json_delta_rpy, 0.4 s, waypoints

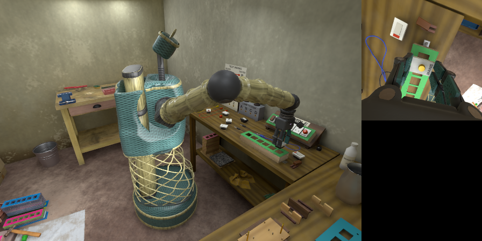R 686 -404 850, 1 0 -100, -90 -43 -1, 51. Base. Camera 87 -1261 1444, 5 89 -44, 100 -8 -4

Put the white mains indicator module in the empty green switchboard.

{"arm": {"position": {"x": 0.2, "y": -0.8, "z": -4.9}, "rotation": {"roll": -0.2, "pitch": 0.5, "yaw": -0.8}, "grip": 0.34}, "base": {"forward": -0.1, "left": 0.0, "turn_left": 0.0}}
